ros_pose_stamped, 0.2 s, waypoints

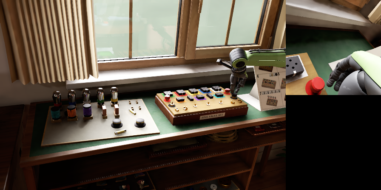R 422 -536 77, 3 1 -100, -84 -54 -3, 21, tips 17 31 122, 25 66 125, 7 67 125, -11 43 56. Base. Camera 1243 365 569, -31 -85 -43, -94 33 3
pose: {position: {x: 0.4224, y: -0.5362, z: 0.0774}, orientation: {x: -0.878, y: 0.478, z: -0.008, w: 0.011}}
gripper: {position: 0.0207}
thumb: {thumb_x: 0.0171, thumb_y: 0.0307, thumb_z: 0.1224}
index: {index_x: 0.0252, index_y: 0.0656, index_z: 0.1247}
middle: {middle_x: 0.0067, middle_y: 0.0672, middle_z: 0.1246}
ring: {ring_x: -0.0107, ring_y: 0.0429, ring_z: 0.0562}
base: {forward: 0.0000, left: 0.0000, turn_left: 0.000}

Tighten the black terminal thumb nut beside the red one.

pose: {position: {x: 0.4161, y: -0.5321, z: 0.0772}, orientation: {x: -0.881, y: 0.474, z: -0.004, w: 0.008}}
gripper: {position: 0.0232}
thumb: {thumb_x: 0.0090, thumb_y: 0.0278, thumb_z: 0.1223}
index: {index_x: 0.0252, index_y: 0.0657, index_z: 0.1247}
middle: {middle_x: 0.0067, middle_y: 0.0664, middle_z: 0.1244}
ring: {ring_x: -0.0107, ring_y: 0.0429, ring_z: 0.0563}
